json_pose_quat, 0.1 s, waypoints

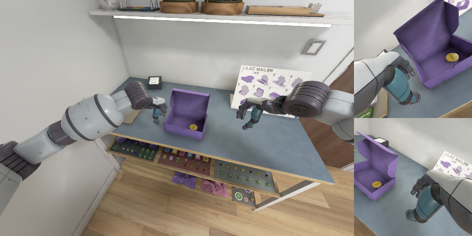R 618 -315 1007, 1 20 -98, 100 -3 0, 50, tips 21 23 153, 30 93 155, 6 93 155. L 706 97 940, 0 0 -100, -96 29 0, 55, tips 21 -21 153, 30 -96 155, 6 -96 155. Base. Head 0 45. Camera 197 0 1446, 71 0 -71, 0 -100 0
{"right": {"position": [0.618, -0.315, 1.007], "rotation": [0.070, -0.713, -0.694, -0.073], "gripper": 0.050, "thumb": [0.021, 0.023, 0.153], "index": [0.030, 0.093, 0.155], "middle": [0.006, 0.093, 0.155]}, "left": {"position": [0.706, 0.097, 0.940], "rotation": [0.002, -0.595, 0.804, 0.000], "gripper": 0.055, "thumb": [0.021, -0.021, 0.153], "index": [0.030, -0.096, 0.155], "middle": [0.006, -0.096, 0.155]}, "base": [0.000, 0.000, 0.000], "head": [0.002, 0.784]}

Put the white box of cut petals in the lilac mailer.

{"right": {"rotation": [0.072, -0.713, -0.693, -0.076], "gripper": 0.051, "index": [0.030, 0.094, 0.155], "middle": [0.006, 0.092, 0.155]}, "left": {"position": [0.726, 0.167, 0.940], "rotation": [0.000, -0.596, 0.803, 0.000], "gripper": 0.056, "thumb": [0.021, -0.020, 0.153]}, "base": [0.000, 0.000, -0.001], "head": [-0.015, 0.785]}
